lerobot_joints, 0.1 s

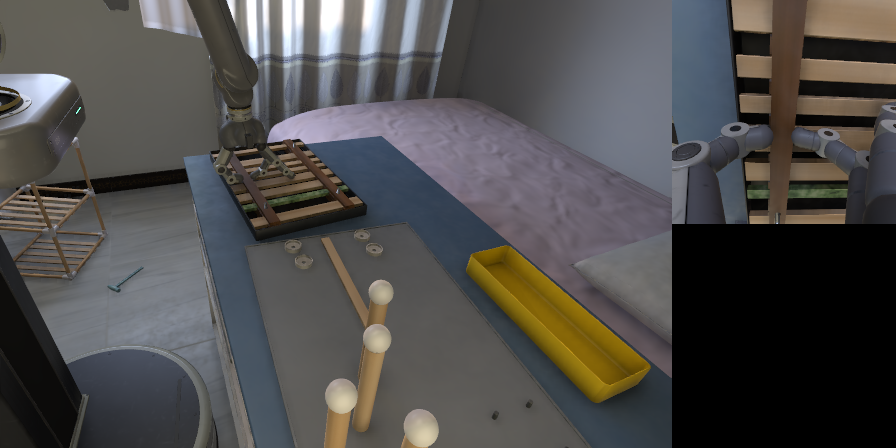R joints -42 51 -4 110 3 19 14, 456 308 819, 5 1 -100, 97 22 5, 18, tips 0 -23 158, 30 111 168, 0 18 161, -30 113 166. Torso joints 853. Base. Camera 406 -676 1366, 25 78 -57, 96 -25 7
{"j1.pos": -42.2, "j2.pos": 50.6, "j3.pos": -4.3, "j4.pos": 110.4, "j5.pos": 2.9, "j6.pos": 19.3, "j7.pos": 14.3, "grip.pos": 12, "thumb_x.pos": 0.0, "thumb_y.pos": -23.5, "thumb_z.pos": 157.9, "index_x.pos": 30.3, "index_y.pos": 111.2, "index_z.pos": 168.0, "middle_x.pos": 0.0, "middle_y.pos": 18.1, "middle_z.pos": 160.6, "ring_x.pos": -30.3, "ring_y.pos": 113.4, "ring_z.pos": 166.5, "t1.pos": 852.6, "forward.pos": 0.0, "left.pos": 0.0, "turn_left.pos": 0.0}

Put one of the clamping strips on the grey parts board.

{"j1.pos": -42.3, "j2.pos": 49.7, "j3.pos": -4.5, "j4.pos": 110.7, "j5.pos": 2.7, "j6.pos": 19.9, "j7.pos": 14.1, "grip.pos": 2, "thumb_x.pos": 0.0, "thumb_y.pos": -21.8, "thumb_z.pos": 156.7, "index_x.pos": 30.3, "index_y.pos": 116.5, "index_z.pos": 163.2, "middle_x.pos": 0.0, "middle_y.pos": 14.5, "middle_z.pos": 159.1, "ring_x.pos": -30.3, "ring_y.pos": 117.4, "ring_z.pos": 163.2, "t1.pos": 852.7, "forward.pos": 0.1, "left.pos": 0.0, "turn_left.pos": 0.0}
